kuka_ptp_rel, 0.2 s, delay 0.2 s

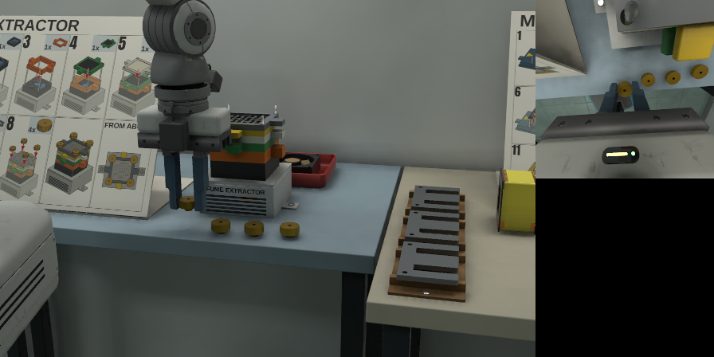R joints 44 24 138 -1 19 -31, 312 -240 843, 0 0 -100, -20 -98 0, 23. Torso joints 483. Base. Camera -553 -398 1141, 95 6 -30, 6 -100 -1

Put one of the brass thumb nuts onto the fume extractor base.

PTP_REL {A1 0.00, A2 -0.90, A3 0.02, A4 0.01, A5 0.86, A6 -0.26}
GRIP(0.0)
